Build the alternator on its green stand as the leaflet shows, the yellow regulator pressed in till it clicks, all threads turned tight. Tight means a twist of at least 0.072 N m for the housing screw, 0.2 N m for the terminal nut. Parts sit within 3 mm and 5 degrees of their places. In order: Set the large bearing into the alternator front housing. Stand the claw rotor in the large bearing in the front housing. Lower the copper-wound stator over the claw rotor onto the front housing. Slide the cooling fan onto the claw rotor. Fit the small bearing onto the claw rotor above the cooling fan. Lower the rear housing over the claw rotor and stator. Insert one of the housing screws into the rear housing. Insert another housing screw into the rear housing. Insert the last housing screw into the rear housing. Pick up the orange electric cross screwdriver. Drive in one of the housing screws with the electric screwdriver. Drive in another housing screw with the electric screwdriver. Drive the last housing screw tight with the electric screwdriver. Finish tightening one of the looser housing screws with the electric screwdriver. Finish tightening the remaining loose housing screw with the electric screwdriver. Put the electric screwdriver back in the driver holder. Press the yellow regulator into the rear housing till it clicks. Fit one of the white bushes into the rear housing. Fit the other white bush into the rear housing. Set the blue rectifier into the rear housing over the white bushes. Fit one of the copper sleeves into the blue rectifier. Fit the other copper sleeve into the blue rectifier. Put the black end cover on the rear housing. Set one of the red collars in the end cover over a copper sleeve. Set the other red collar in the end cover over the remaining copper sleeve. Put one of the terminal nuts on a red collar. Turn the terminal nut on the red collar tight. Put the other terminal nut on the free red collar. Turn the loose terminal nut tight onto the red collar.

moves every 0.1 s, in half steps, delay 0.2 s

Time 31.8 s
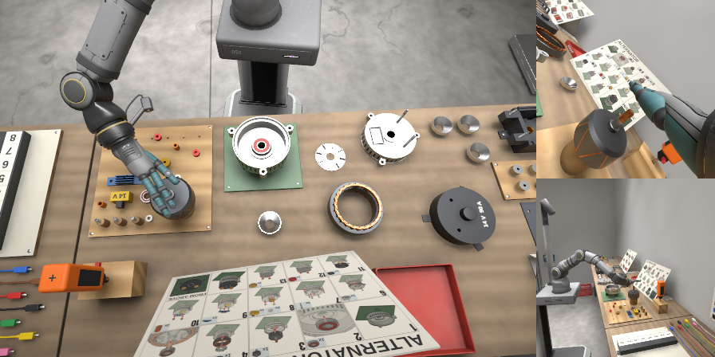C570 R446637294522591466550460424026t546587563i522622580m504629585e464572383

R539462528498482500500m501500500
R555464537498474498500i499500500
R567470545498468498500
R574474550498464498500
R576478554498462498500
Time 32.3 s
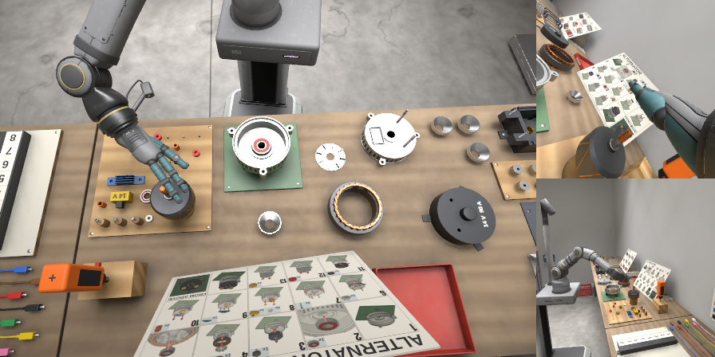C570 R453629299526591468558459430025t546587563i523620581m504629586e466567386

R578480556498460498500e527474516
R578482556500460498500
R580484555500460498500
R578486554500460498500
R578488554498462498500
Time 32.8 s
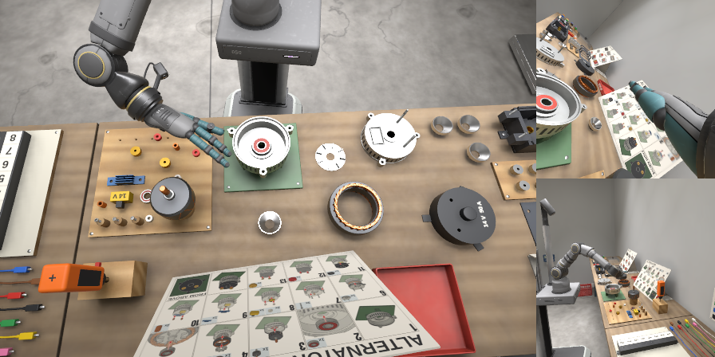C570 R470625310535590475575457449025t547587563i522620581m504629586e471560390

R574492550498464498500
R571498549499466496500
R562502542499468496500
R553506536500474498500
R541512527500480498500
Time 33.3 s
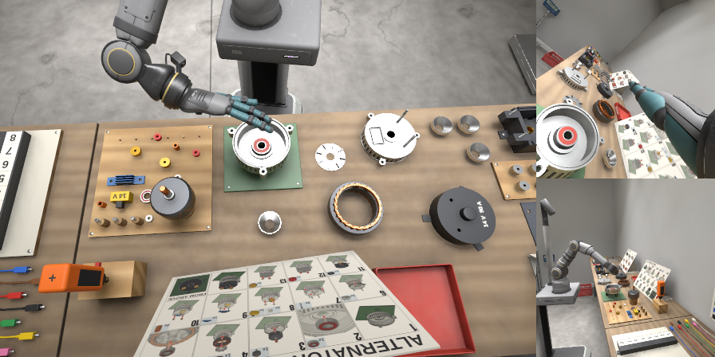C570 R484624320541590483584456469025t547587563i522620581m504629586e475556394

R530518519502484500500
R518520511
R509520505
R502518502
R500516500
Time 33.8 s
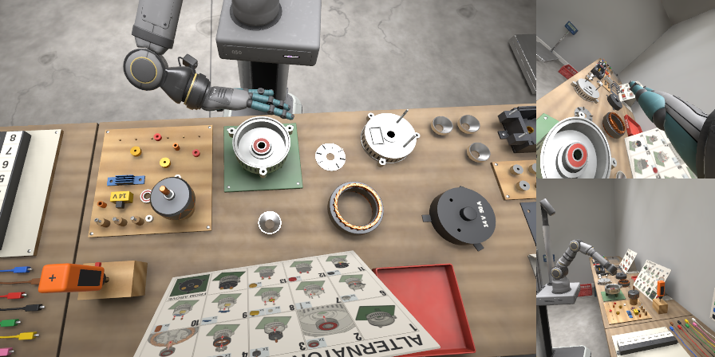C570 R493627327544589490588455482025t547587563i522620581m504629586e477556393

R498516500
R498516500
hold
hold
hold
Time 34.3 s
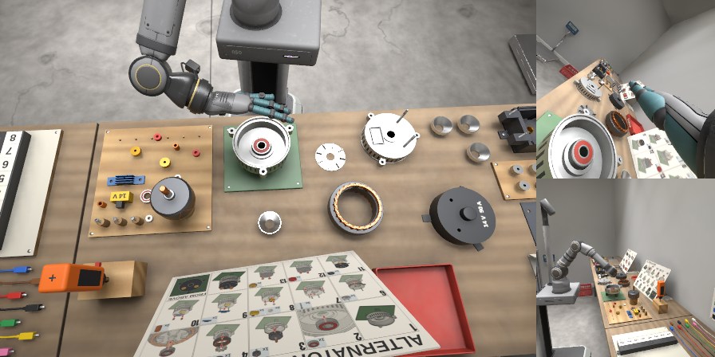C570 R494630327544589490588455482025t547587563i522620581m504629586e476557392

hold
Rt505497502i500498503m500499501
Rt518480513i500490511m500493507
Rt516455528i499483516m501479515
Rt495432538i498476518m501471517
Rt457421532i498477514m501471513
Rt454442518m501479506
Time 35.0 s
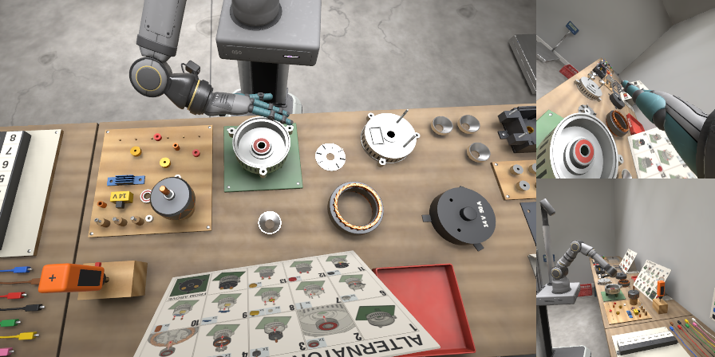C570 R493631327544589490588455482029t556579568i522616587m504625590e476557392

Rt465462503
Ri500497501
Rt491497499i500496502m500497500
R488496492500508502500t494508500i500490501m500492500
R472490478501518508500t496511501i500485501m500488500
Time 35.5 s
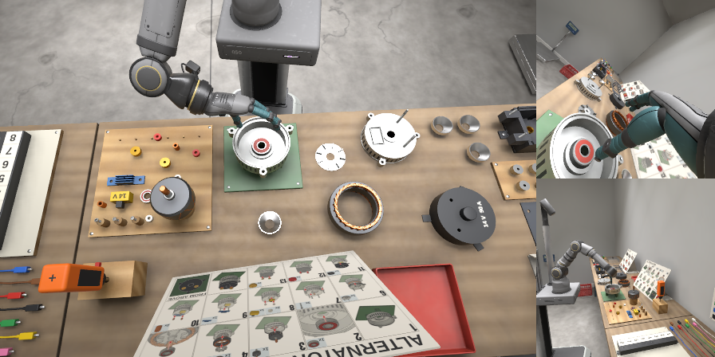C570 R493631327544589490588455482080t519492604i520590604m505591605e476557392

R449482460504534513500t498512500m500488500
R429476443508548521500t499510500i500490500m500488500
R413472430512560524500t500510500i500489500m500488500
R403470421515568526500t500512500i500488500m500488500
R396470416519572525500t500504500i500496500m500490500
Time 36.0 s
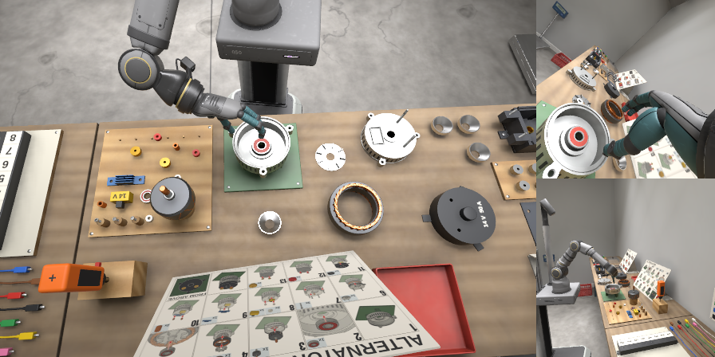C570 R487629321536592486586461468058t513504605i520574605m505577605e476556393

R394472415520574525500t500503500i500496500m500495500
R396478414524572522500t500503500m500496500
R398484416523570518500m500498500
R408494422523564514500t500502500
R420506433520556511500t500501500
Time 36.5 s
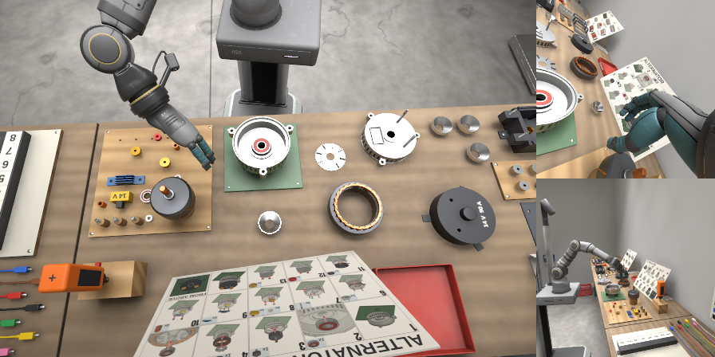C570 R467623306514598486568481429039t513513605i520565606m505564605e478557392

R443522451515540508500t500501500
R464536470509524507500
R484534487505512503500
hold
hold
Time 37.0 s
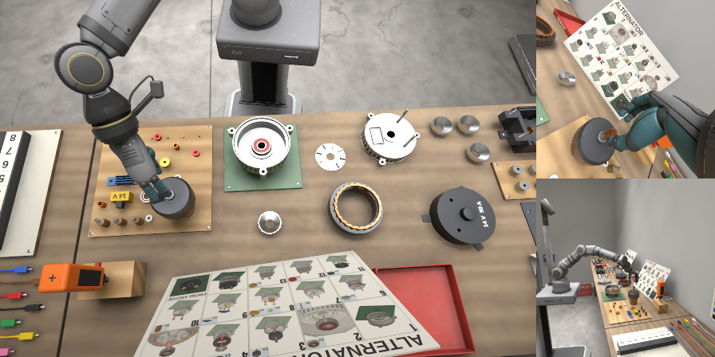C570 R450624292502600499535498406035t513515605i520563606m505563605e477566382

hold
hold
R500512500
R500528500
R500542500500500502500
R498548500e504512489
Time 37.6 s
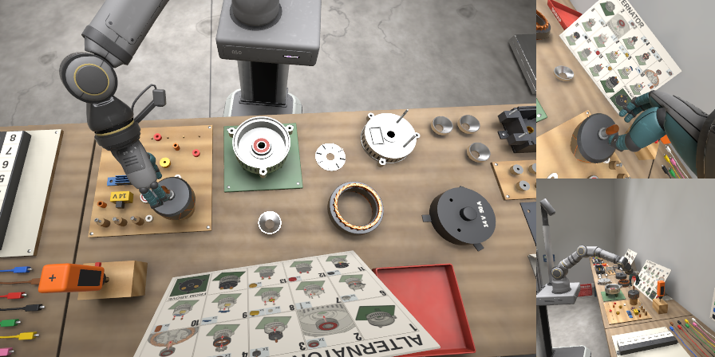C570 R449628291501600500532500405034t513516605i520563606m505563605e477567381

R498544500
R500534500
R500520500
hold
hold
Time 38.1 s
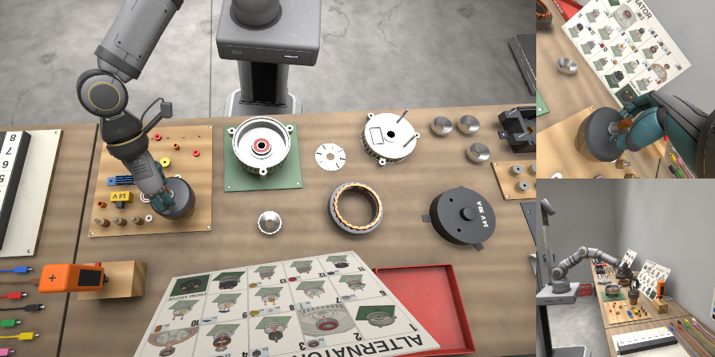C570 R448637291500600500531500405034t513516605i520563606m505563605e477569379

Rt500504500i500497500m500497500
Rt500506500i500494500m500495500
Rt500506500m500495500
Rt500506500i500494500m500495500
Rt500506500i500494500m500495500
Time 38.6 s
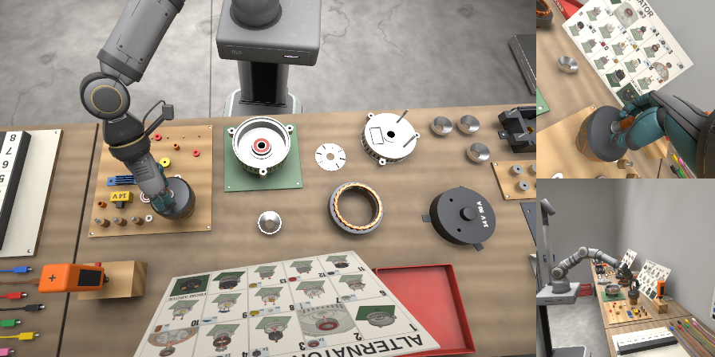C570 R448638291500600500531500405029t513518605i520560606m505560605e477569379

Ri500494500m500495500
Rt500506500i500494500m500494500
Rt500506500i500494500m500494500
Rt500506500i500494500m500494500
Rt500501499i500498499m500494499
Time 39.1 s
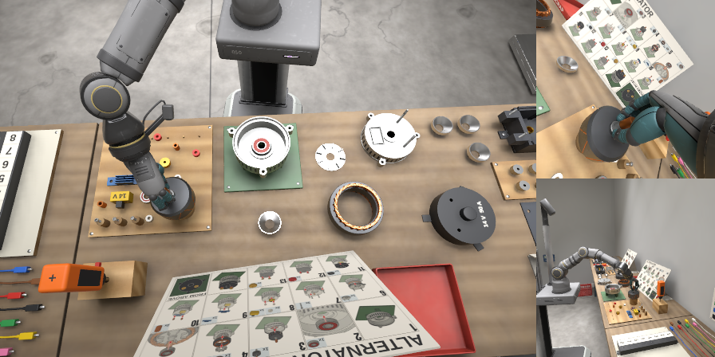C570 R448638291500600500532500405012t513527605i520551606m505552606e477569379

Rt501510497i499494498m500496498
Rt503527488i497487494m499489493
Rt505540477i496480491m498483489
Rt507542472i495478489m498481488
Rt507541473
Rm498480488
Rt506540473
hold
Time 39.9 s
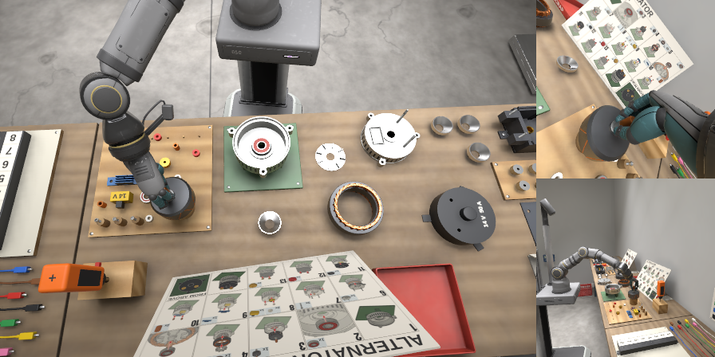C570 R448638291500600500531500405005t513530604i521548605m506549605e477569379

hold
R500496498
R500494498500500500500
R500490498
R500486498
R500482500m499479486
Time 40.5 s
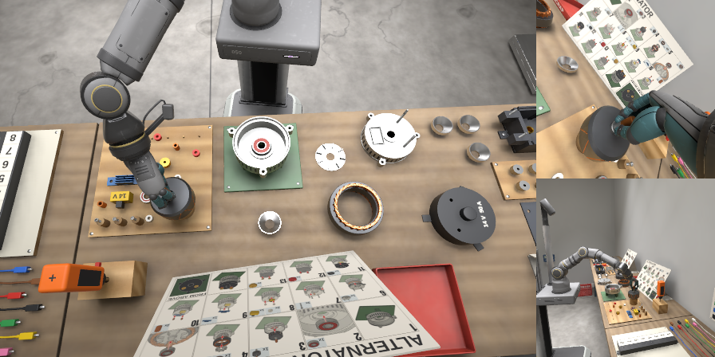C570 R448638291500600500532500405004t512531604i521547605m505549605e477569379

R500476500
R500470502
R500466502
R500466502
R500460502
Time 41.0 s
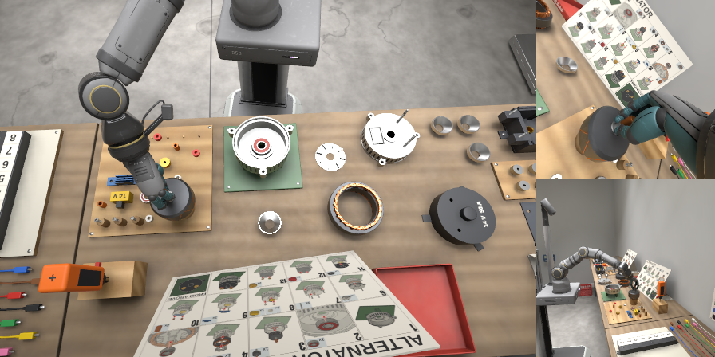C570 R448637291500600500532500405004t512532604i521547605m505550606e477569380

R498464502
R499468504
hold
R501484504
hold
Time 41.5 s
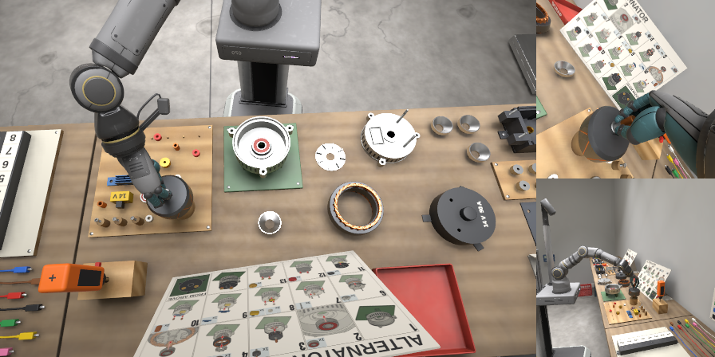C570 R448632291500600500532500405003t512532604i521547605m505550606e477568380

hold
hold
hold
R501486506
R501486508
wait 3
R501482504t508540472i494478488m499477485
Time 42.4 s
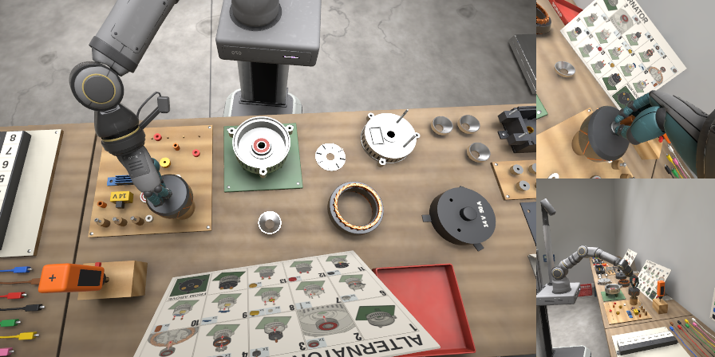C570 R448632291500600500532500405003t512532604i521547605m505550606e477567381

R501480504t509541469i493477487m499476484
R501476504
R499474504t509541469
R499472504
R501474504t508534473i496485491m500470480
R506490499t507529477i497490494m499481488
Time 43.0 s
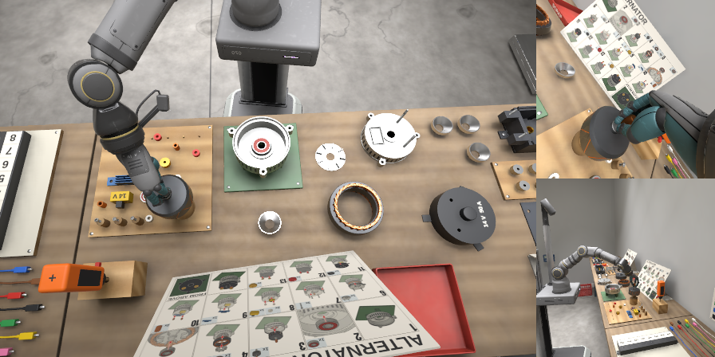C570 R448630291500600499531500405000t512541601i519539602m504554608e478567381

R508498497t507527478
R502514500t506523482m499489494
Ri496487493
Rt506522481i496487492
Ri496486492m499492495
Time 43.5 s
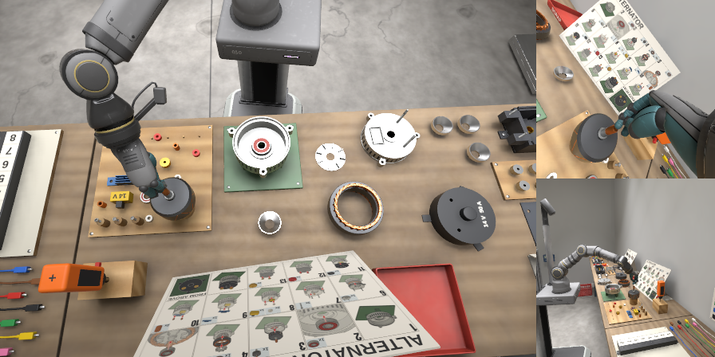C570 R449627292500600499532499405000t513551596i518537601m504533597e478566382

Rt506523481i495485491
R500498500t506522481
R500492500t504517488i497489493m499495497
R500490500t502510494i498492494m499500499
R500490500t500504499i500495496m499503501
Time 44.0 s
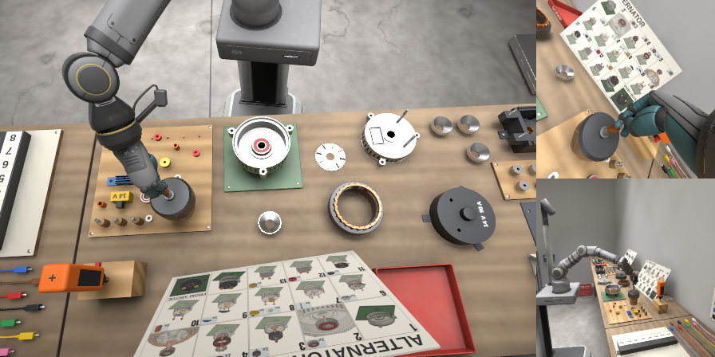C570 R449628292500600500532500405000t513553596i519537602m504532598e478567381

Rt499497503i502498497m499507503
Rt497489507i503502499m499510505
Rt498482509i503507502m500511505
R498500500t498485507
Ri501504502m501505503
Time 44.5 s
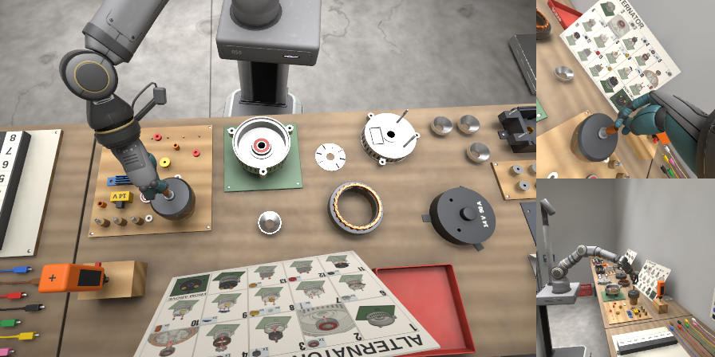C570 R449627292500600500532500405000t512550599i520538600m503539600e478566382

hold
R498500498t497492503
R497502496i501501501m500503502
hold
Rm500502501
R500498500t496492502
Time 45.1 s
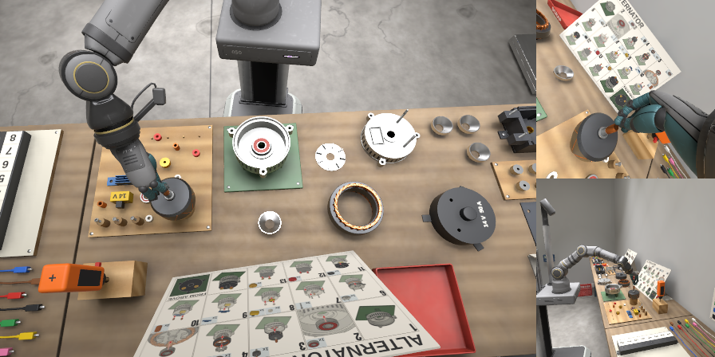C570 R448627291500600500532500405000t513546602i522542602m504541602e477567381

Ri501501500
hold
Rt499498501i502506502m499502501
Rt516499500i505521504m499512505
Rt531511490i506548500m499547508
Rt535522478i504565486m500575494
Rt523534467i499561475m500570484
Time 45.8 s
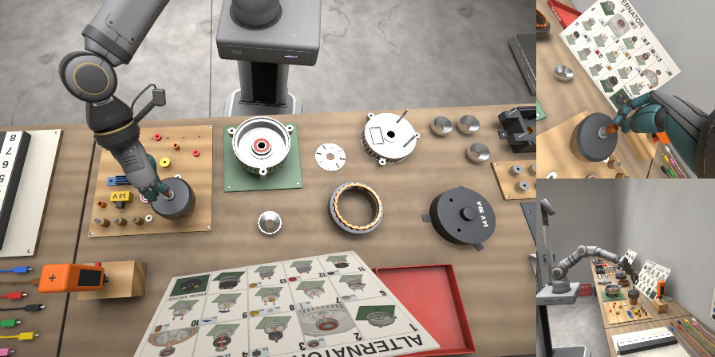C570 R448627291500600500532500405000t515546602i524546604m503543603e477567381

Rt504533467i496537478m500548475
Rt500521477i497514489m500521483
Rt498510488i498499500m500507492
Ri498485508m500494504
Rt503498501i496467509m501472513
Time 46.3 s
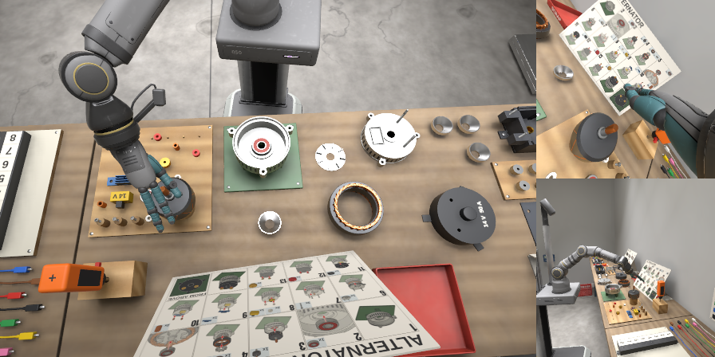C570 R448627291500600500532500405027t549583566i526618584m503626590e477567381

Rt505496504i495457502m501455509
Rt505495505i496466494m501457501
Rt504497502i498482494m501471495
hold
Rt501500500i499497499m500493497
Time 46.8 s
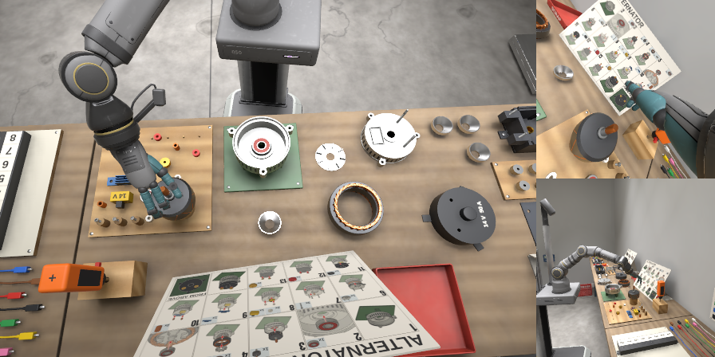C570 R448627291500600500532500405000t552582566i521575592m504586599e477567381

Rm500496498
R500498500501502494500t500500501i499494495m500493495
R502496498506508485500i500493495m500493495
R504492497509516470500t498500500i500492495m500492495
R508490497513522455500t499500500i500493496m500492496
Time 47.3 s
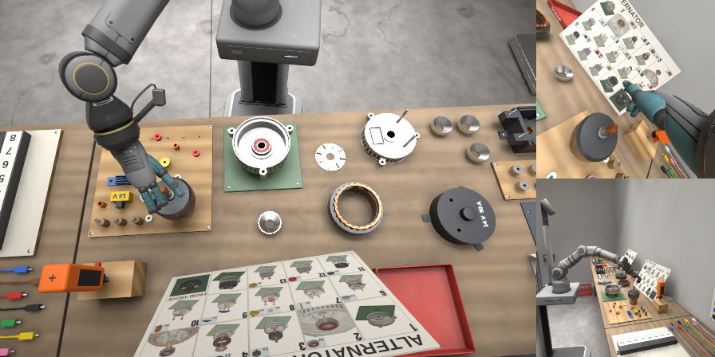C570 R448627291500600500531500405000t554581567i519567588m504570593e477567381

R508488497513528443500t498501500i500492495m500491494
R510486496513532435500t501499500i500499501m500498500
R510486496510534429500i500501502
R511488496508534428500m500502503
R512490498504534426500
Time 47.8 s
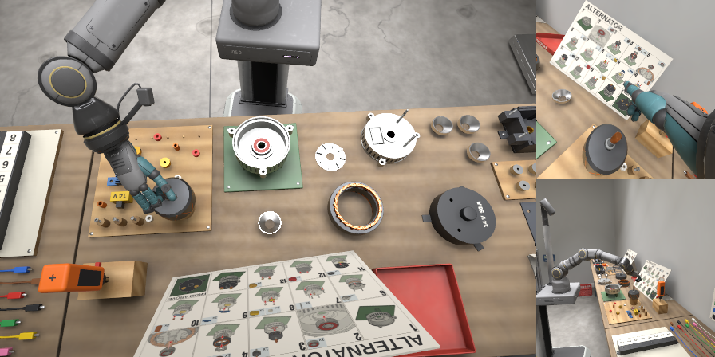C570 R451625291532595505516500401000t553581567i519556581m504558585e471573379

R514492498500534427500
R514494500495534426500
R514496500493534426500
R514498502490534429500
R516500501488534431500e486490515
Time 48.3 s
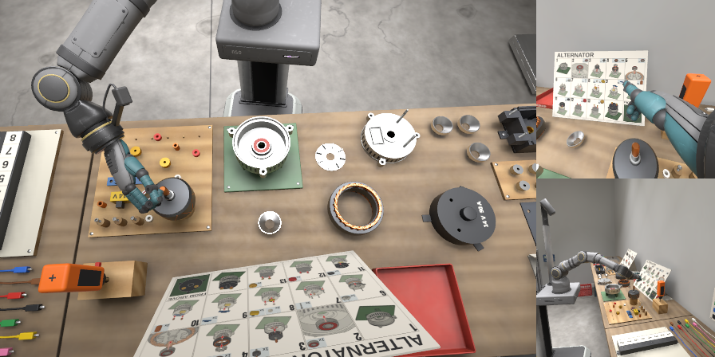C570 R455622290575565494491501400000t554580567i519558583m504560588e465575381

R516504501485530438500e490494512
R516510501485528446500
R510516500486522456500
R508522501488518467500
R504520501492510479500
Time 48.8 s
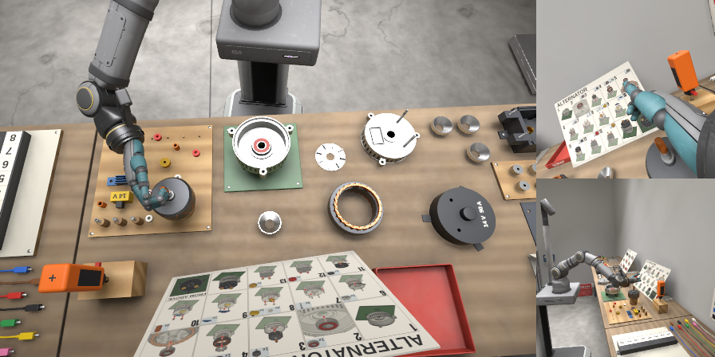C570 R459621289593522470469502405000t554580567i519558583m504560588e461573384

R504514499
R502504500499502496500
hold
hold
hold
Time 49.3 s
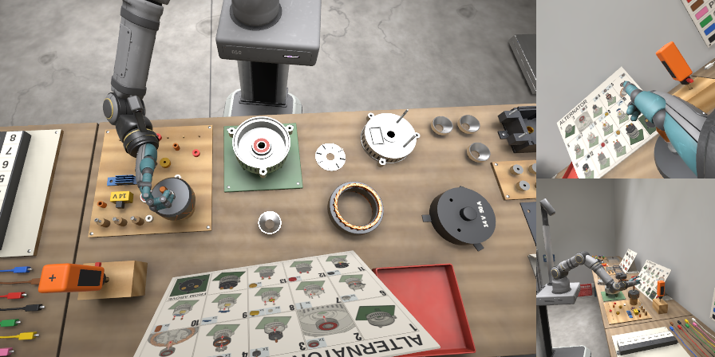C570 R460624289592505462462502408000t554580567i519558583m504560588e459575383

hold
hold
R502498500
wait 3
R500500500
hold
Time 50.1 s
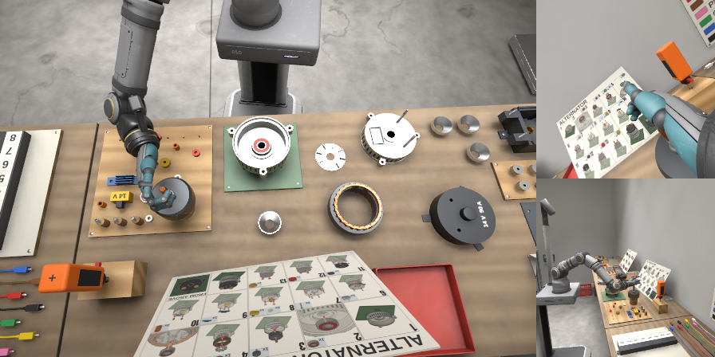C570 R461623289592505462461503408000t554580567i519558583m504560588e460575384

hold
R498504502500500498500
R498508502
R497512505499500496500
R497512505
R497514505501500496500
R496514503501500496500
R498514500
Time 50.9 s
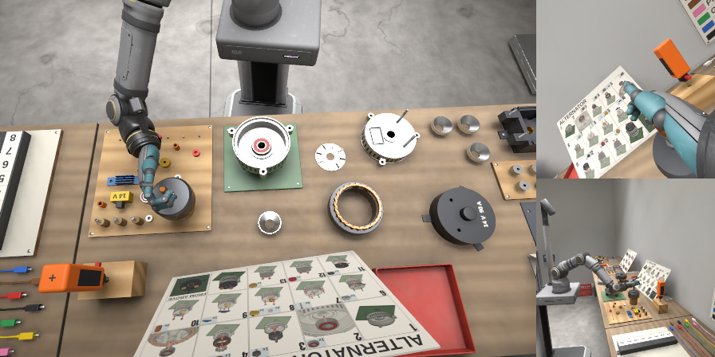C570 R460625289592504462462503408000t554580567i519558583m504560588e459576383

R498514500
R500514500
R500514500
R500512500
R500514500
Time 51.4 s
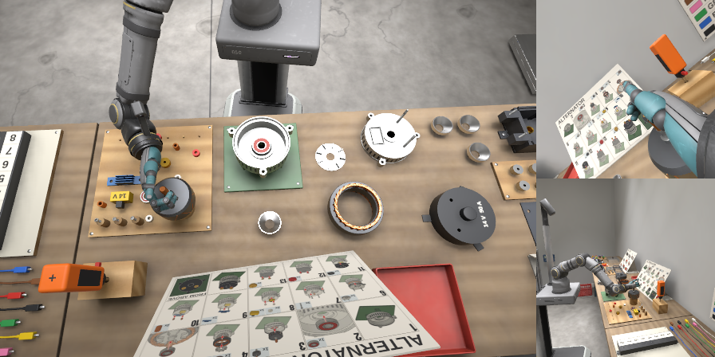C570 R460628290592502462462504408000t554580567i519558583m504560588e458578383

R500514500
R500514500
R500512500
R500512500
R500514500
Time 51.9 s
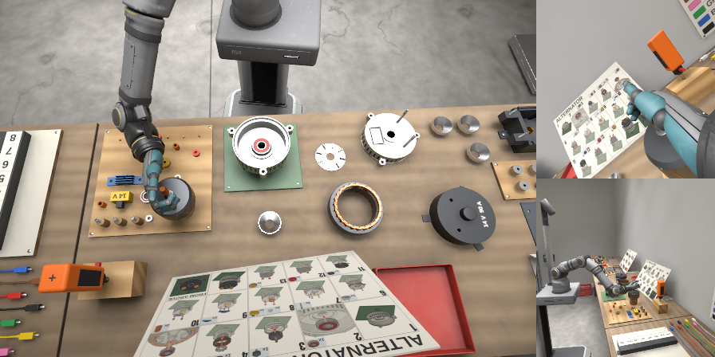C570 R460632290592502462462505408000t554580567i519558583m504560588e457580382

R500514500
R502514502
R504512501
hold
hold
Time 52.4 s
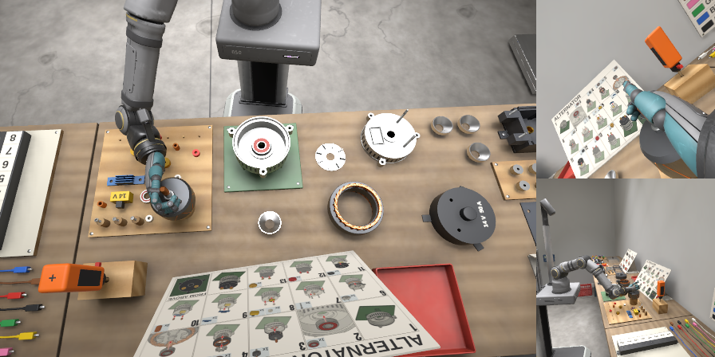C570 R460634290592502462462504408000t554580567i519558583m504560588e457582381

hold
hold
R500500500i500492492m500491492
hold
Ri500492492m500492491
Ri500494492m500494491
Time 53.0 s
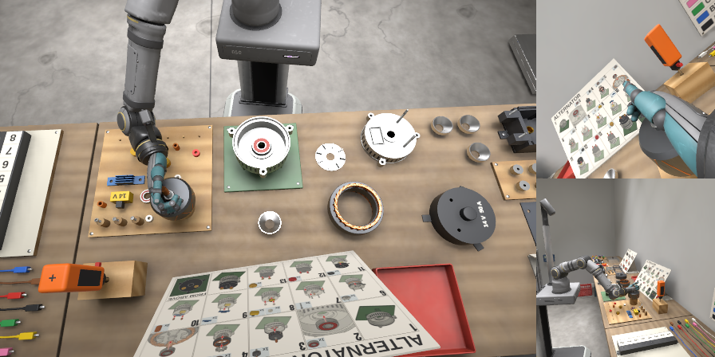C570 R461635290592502462462504408000t554580567i519554580m504556585e457582381

Ri500495491m500495491
Ri499495491m500494490
Ri500495491m500494490
Ri500495491m500494490
Ri500496491m500495490
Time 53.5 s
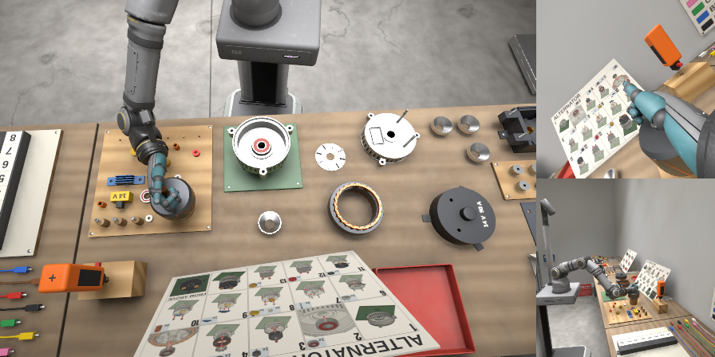C570 R461635290592502462462504408000t554580567i519546568m504547572e457583381

Ri500500501m500501500
Rt499501500i500501500m500501500
Rt497502500i500500499m500500499
Rt496502499i500500499m500500499
Rt495502499i500500499m500500499
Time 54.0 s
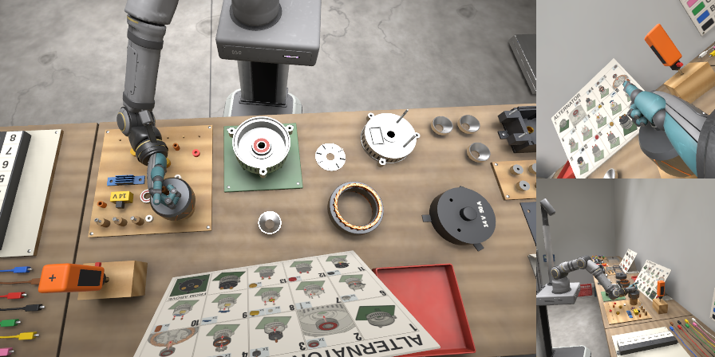C570 R461635290592502462462505408000t554580567i519542561m504543563e457583381

Rt496502499i500500499m500500499
Rt496502499i500500498m500500498
hold
Ri500500498m500500498
Rm500500498
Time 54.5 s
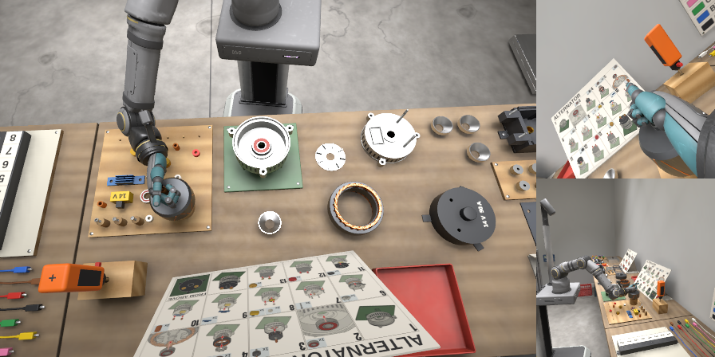C570 R460635290592502462462505408000t548583566i519542558m504542560e457583381

R502500502500500500500t499500500i500500498m500500498
Rt500499500m500500498
Rt501499500i500500497m500500497
Ri500500496m500500495
Ri501501495m500501494
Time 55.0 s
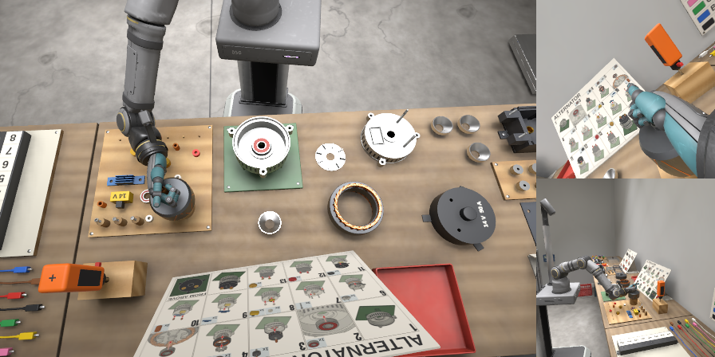C570 R461635290593502462462505408000t546584565i519542557m504542558e457583381

Rt499501500i501501495m500501495
Ri501501494m500502494
Rm500502494
Ri500502495m500502494
Ri500502495m500502494
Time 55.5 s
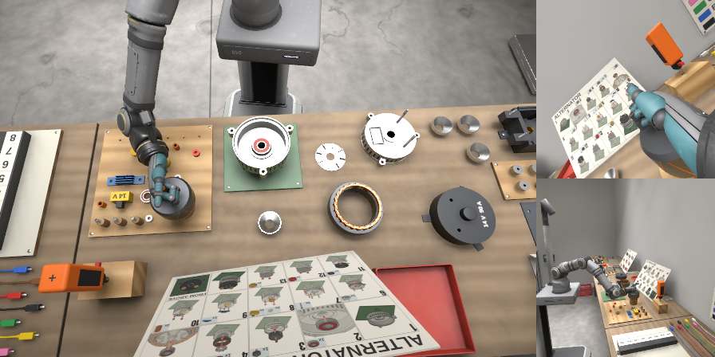C570 R461635290593502462462504407000t546584565i520541552m504541553e457583381

Rm500503494
R496498503m500503494
hold
R496496503t502499500
R496492503t504498501
